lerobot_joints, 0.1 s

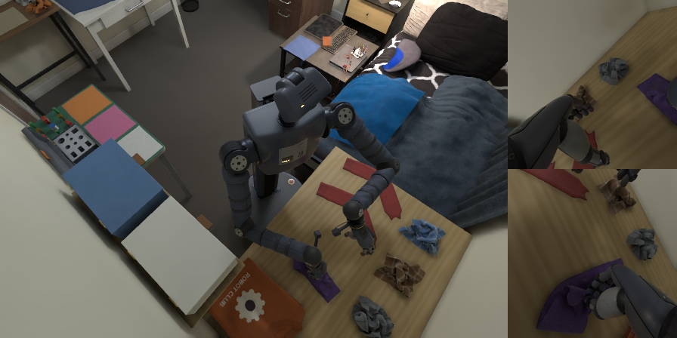R joints 33 12 -38 92 28 -94 -10, 511 -83 25, -19 -33 -92, 63 68 -37, 1, tips 17 42 123, 22 58 126, 4 57 126, -13 51 122, -28 53 109. L joints 50 32 -63 115 24 -100 77, 517 119 122, 0 0 -100, -97 -26 0, 80, tips 15 1 125, 21 -94 126, 4 -94 125, -13 -94 122, -28 -94 107. Torso joints 720. Base. Camera 553 -333 1310, -41 15 -90, 41 91 -3
{"right_j1.pos": 32.9, "right_j2.pos": 12.5, "right_j3.pos": -38.2, "right_j4.pos": 91.7, "right_j5.pos": 28.3, "right_j6.pos": -94.4, "right_j7.pos": -9.5, "right_grip.pos": 1, "right_thumb_x.pos": 17.1, "right_thumb_y.pos": 41.6, "right_thumb_z.pos": 123.0, "right_index_x.pos": 21.5, "right_index_y.pos": 57.6, "right_index_z.pos": 125.7, "right_middle_x.pos": 4.3, "right_middle_y.pos": 56.8, "right_middle_z.pos": 125.8, "right_ring_x.pos": -12.6, "right_ring_y.pos": 50.7, "right_ring_z.pos": 121.6, "right_little_x.pos": -28.0, "right_little_y.pos": 52.6, "right_little_z.pos": 109.4, "left_j1.pos": 50.5, "left_j2.pos": 32.1, "left_j3.pos": -63.3, "left_j4.pos": 115.2, "left_j5.pos": 23.5, "left_j6.pos": -100.1, "left_j7.pos": 77.5, "left_grip.pos": 83, "left_thumb_x.pos": 14.7, "left_thumb_y.pos": 1.2, "left_thumb_z.pos": 124.8, "left_index_x.pos": 21.1, "left_index_y.pos": -93.9, "left_index_z.pos": 125.8, "left_middle_x.pos": 4.1, "left_middle_y.pos": -93.9, "left_middle_z.pos": 125.4, "left_ring_x.pos": -12.6, "left_ring_y.pos": -94.4, "left_ring_z.pos": 121.9, "left_little_x.pos": -27.8, "left_little_y.pos": -94.1, "left_little_z.pos": 107.4, "t1.pos": 720.0, "forward.pos": 0.0, "left.pos": 0.0, "turn_left.pos": 0.0}

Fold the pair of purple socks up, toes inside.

{"right_j1.pos": 32.8, "right_j2.pos": 12.4, "right_j3.pos": -38.2, "right_j4.pos": 91.9, "right_j5.pos": 28.0, "right_j6.pos": -94.0, "right_j7.pos": -9.4, "right_grip.pos": 0, "right_thumb_x.pos": 16.1, "right_thumb_y.pos": 51.6, "right_thumb_z.pos": 119.0, "right_index_x.pos": 20.7, "right_index_y.pos": 47.8, "right_index_z.pos": 122.0, "right_middle_x.pos": 4.4, "right_middle_y.pos": 51.9, "right_middle_z.pos": 123.2, "right_ring_x.pos": -12.6, "right_ring_y.pos": 51.7, "right_ring_z.pos": 121.6, "right_little_x.pos": -28.0, "right_little_y.pos": 53.6, "right_little_z.pos": 109.4, "left_j1.pos": 50.3, "left_j2.pos": 32.7, "left_j3.pos": -63.2, "left_j4.pos": 115.6, "left_j5.pos": 23.6, "left_j6.pos": -100.0, "left_j7.pos": 77.4, "left_grip.pos": 83, "left_thumb_x.pos": 14.7, "left_thumb_y.pos": 1.1, "left_thumb_z.pos": 124.8, "left_index_x.pos": 21.1, "left_index_y.pos": -93.2, "left_index_z.pos": 125.8, "left_middle_x.pos": 4.1, "left_middle_y.pos": -93.3, "left_middle_z.pos": 125.4, "left_ring_x.pos": -12.5, "left_ring_y.pos": -94.2, "left_ring_z.pos": 121.9, "left_little_x.pos": -28.1, "left_little_y.pos": -95.8, "left_little_z.pos": 107.2, "t1.pos": 720.0, "forward.pos": 0.1, "left.pos": 0.0, "turn_left.pos": 0.0}
